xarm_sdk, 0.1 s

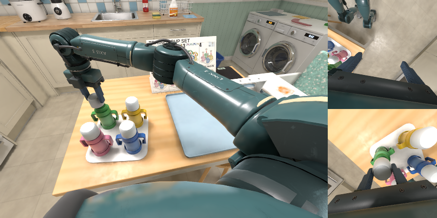R 580 -22 179, 0 0 -100, -72 -70 1, 51. L 262 361 372, 0 0 -100, 0 100 0, 110. Base. Head -32 45. Camera 99 -43 519, 60 -37 -71, -53 -85 0
right.set_servo_cartesian([580.0, -22.4, 179.3, 179.6, 0.0, -45.7])
right.set_gripper_position(390)
left.set_servo_cartesian([262.0, 360.8, 371.6, 180.0, 0.0, 180.0])
left.set_gripper_position(850)
base.move(0.0, 0.0, 0.0)
head.move(-31.8, 45.1)

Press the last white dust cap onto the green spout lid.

right.set_servo_cartesian([581.1, -24.3, 172.3, 179.8, -0.1, -45.8])
right.set_gripper_position(322)
left.set_servo_cartesian([261.6, 360.5, 371.5, 180.0, 0.0, 180.0])
base.move(0.1, 0.1, 0.0)
